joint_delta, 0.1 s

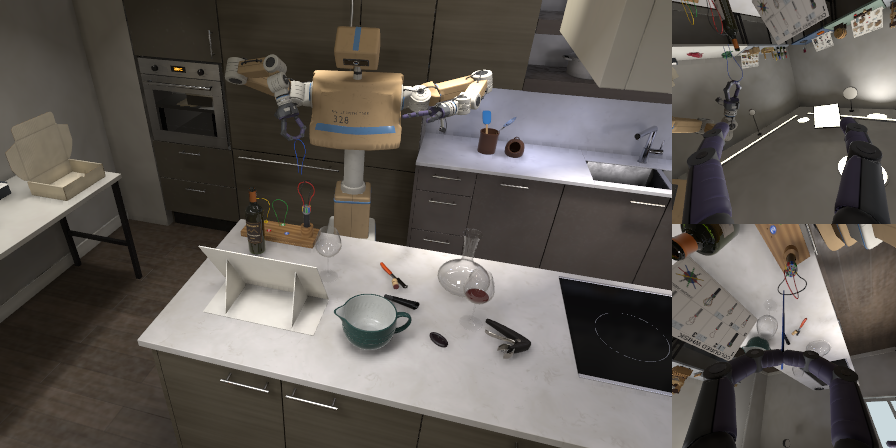R joints 133 53 -97 124 -70 21 36, 382 -220 467, 36 35 -86, -70 71 -1, 0, tips 0 -8 130, 0 5 131. L joints 55 113 -58 142 9 22 -5, 328 247 559, 57 -82 -7, 81 55 20, 126, tips 0 75 146, 0 -74 147. Torso joints 745. Base. Camera 2128 49 1190, -84 -5 -53, -7 100 2

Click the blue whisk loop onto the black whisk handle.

R494470513514508486561500t500506496i500489493 L500500501500500500500500 B500500500
